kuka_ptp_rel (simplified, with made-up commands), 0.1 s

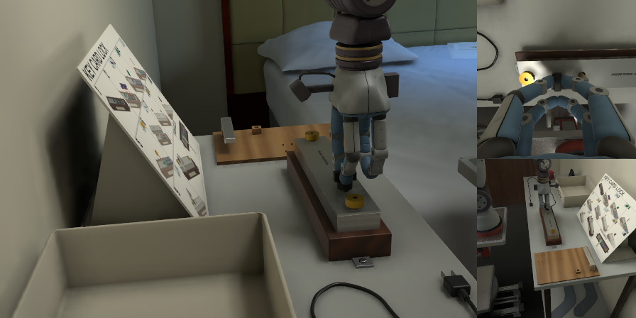R joints -12 9 137 -1 35 103, 642 67 893, -1 -2 -100, 1 -100 2, 6, tips 19 -9 146, 18 13 146, -18 7 144, -18 -4 143. Torso joints 341. Camera 855 799 1205, -6 -93 -36, -99 9 -5

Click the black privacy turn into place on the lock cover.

PTP_REL {A1 0.00, A2 0.17, A3 0.06, A4 -0.01, A5 -0.24, A6 0.01}
GRIP(0.0)
SET_ring({ring_x 0.0, ring_y -1.0, ring_z 1.0})
